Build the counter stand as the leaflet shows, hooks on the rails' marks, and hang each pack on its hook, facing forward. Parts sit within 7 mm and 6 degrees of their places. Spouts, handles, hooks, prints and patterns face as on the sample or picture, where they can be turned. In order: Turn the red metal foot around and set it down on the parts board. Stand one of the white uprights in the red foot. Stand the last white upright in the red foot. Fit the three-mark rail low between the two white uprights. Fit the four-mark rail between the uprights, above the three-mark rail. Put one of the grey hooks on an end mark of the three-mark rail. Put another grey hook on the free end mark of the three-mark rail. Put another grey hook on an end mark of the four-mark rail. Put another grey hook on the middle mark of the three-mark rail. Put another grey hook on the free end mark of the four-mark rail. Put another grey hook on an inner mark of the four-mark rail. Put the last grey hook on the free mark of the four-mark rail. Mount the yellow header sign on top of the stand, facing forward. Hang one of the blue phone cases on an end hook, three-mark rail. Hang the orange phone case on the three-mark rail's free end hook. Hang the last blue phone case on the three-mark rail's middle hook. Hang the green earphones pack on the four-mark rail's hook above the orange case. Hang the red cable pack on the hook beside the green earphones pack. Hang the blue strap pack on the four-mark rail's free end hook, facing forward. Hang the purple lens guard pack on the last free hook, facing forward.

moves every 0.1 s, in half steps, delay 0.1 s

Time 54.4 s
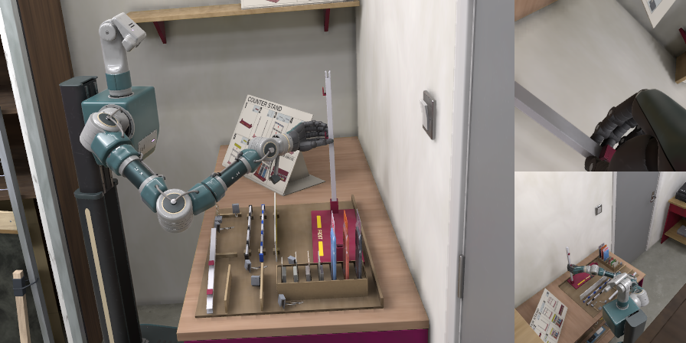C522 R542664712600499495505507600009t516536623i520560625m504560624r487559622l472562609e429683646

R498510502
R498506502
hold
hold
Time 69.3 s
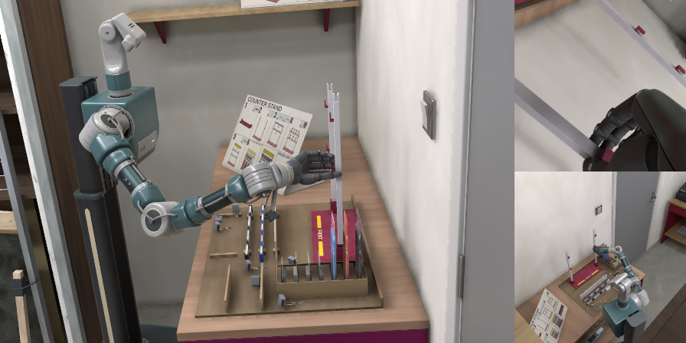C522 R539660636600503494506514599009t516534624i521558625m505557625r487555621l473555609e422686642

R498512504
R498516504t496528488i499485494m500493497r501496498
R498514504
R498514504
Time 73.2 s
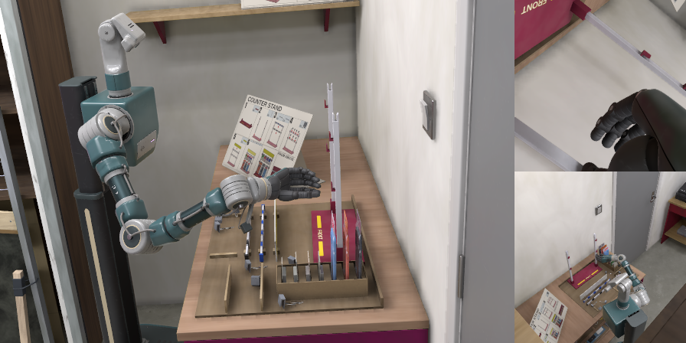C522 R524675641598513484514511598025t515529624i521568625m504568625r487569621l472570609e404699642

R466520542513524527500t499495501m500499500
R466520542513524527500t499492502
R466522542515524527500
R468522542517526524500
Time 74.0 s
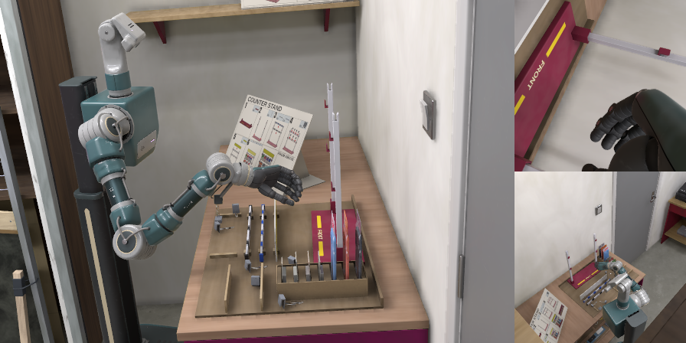C522 R509685655575552460545503589024t515527624i521566625m504566625r487567621l472569609e399704646

R468522540520526522500
R468520538520526520500e510518539
R468520538522524518500
R468522538524524518500
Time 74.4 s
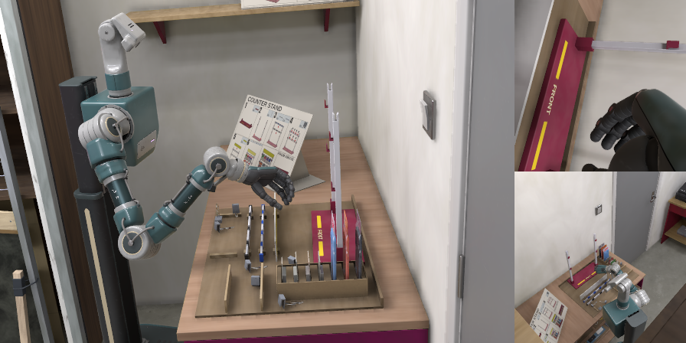C522 R502691663558568456561499579024t515527624i521566625m504566625r487567621l472569609e401708653

R468524536524524518500
R468522536524524516500
R468522536526524515500
R468522538526526513500
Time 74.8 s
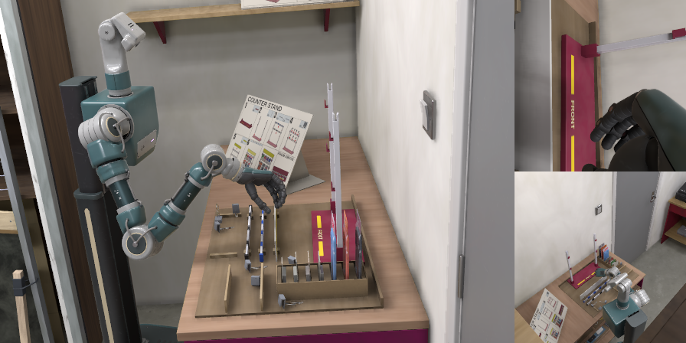C522 R495696670542581460574495567024t515527624i521566625m504566625r487567621l472569609e401712661

R468524536526526513500
R467522534525524511500e484514520
R467524534527524509500e477512512
R465524534527524509500e471514515
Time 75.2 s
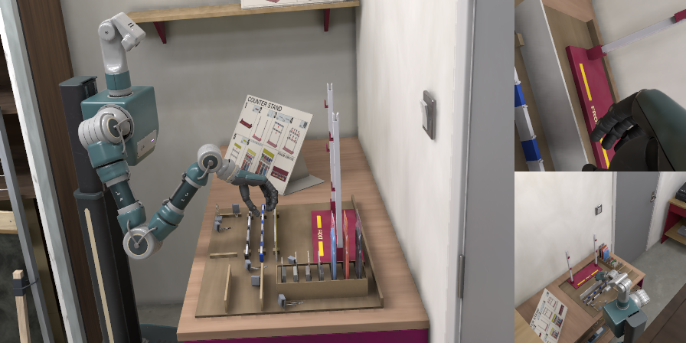C522 R487701677527591470586491551024t515527624i521566625m504566625r487567621l472569609e399716668

R465524534529524507500e467514516
R465522534529524505500e463510508
R467524532527524505500e458508502
R467524532527524505500e459510510
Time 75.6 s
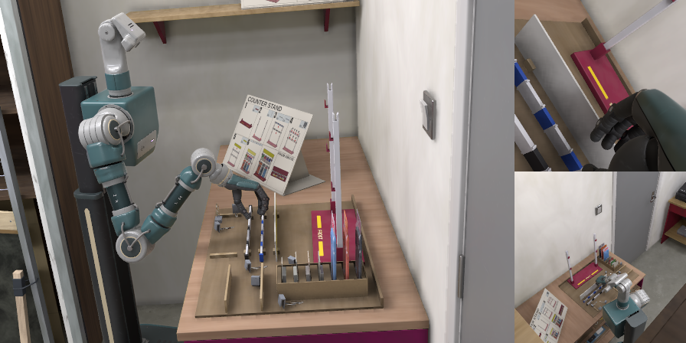C522 R480707684519597486594487533024t515527624i521566625m504566625r487567621l472569609e392718671

R473520527523520504500e461510516
R480514520516516502500e471508511
R487508513510510501500e482502502
Re492502499
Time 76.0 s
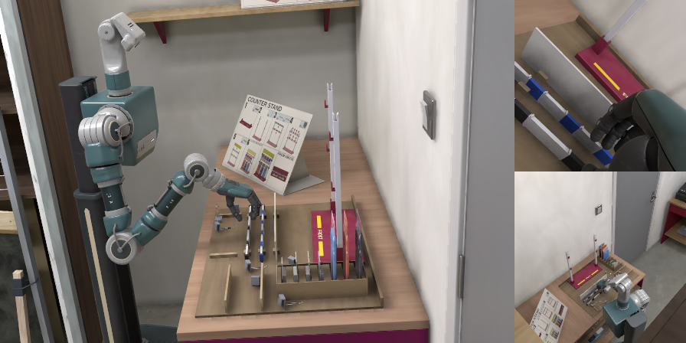C522 R474711690515599499598486516024t515527624i521566625m504566625r487567621l472569609e384720673

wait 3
R498500502
hold
R500502502
hold
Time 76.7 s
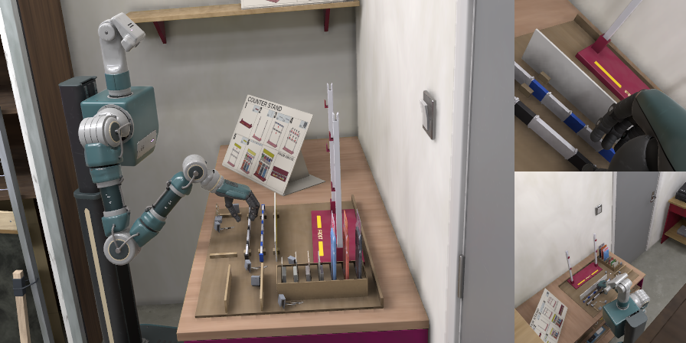C522 R474711690515599501598485514024t515527624i521566625m504566625r487567621l472569609e383721673

hold
hold
R502510504
R509524505502498498500
R509534505
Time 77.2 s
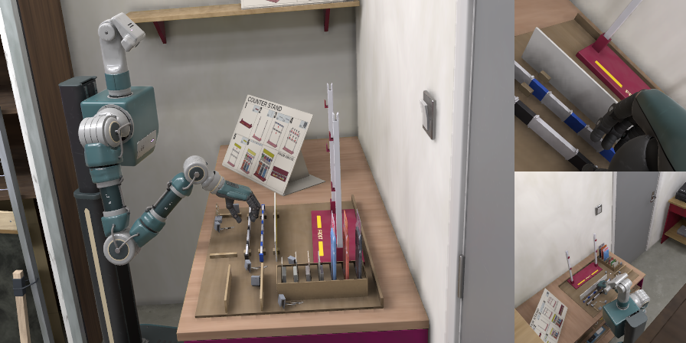C522 R474713691515599501598485515024t515527624i521566625m504566625r487567621l472569609e382721673

R506538503
R502536504
R500530502
R498518502
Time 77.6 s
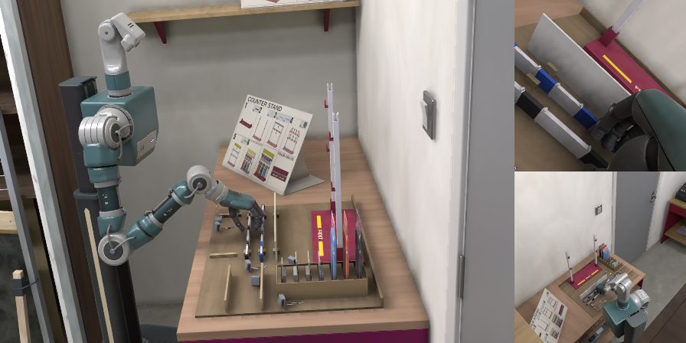C522 R476721691515599502598485515024t515527624i521566625m504566625r487567621l472569609e378721674

hold
hold
Rt500504500i500498500m500498500r500498500l500497500
Rt500506500i500496500m500496500r500496500l500495500
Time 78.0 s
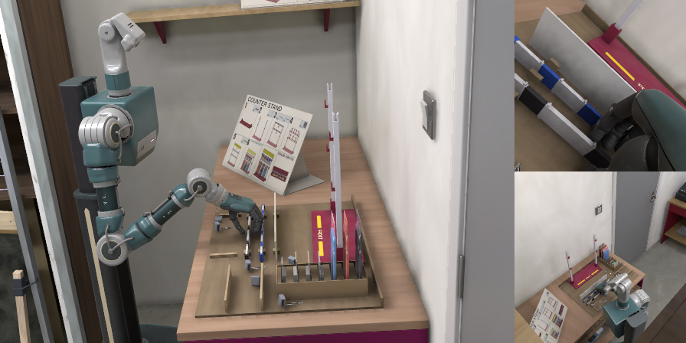C522 R476722691515599502598484515024t515527624i521566625m504566625r487567621l472569609e376721674

Ri500495500l500495500
Rt500505500i500495500m500496500r500496500l500495500
Rt500504500i500495500m500496500r500496500l500495500
Rt500504500i500495500m500496500r500496500l500495500
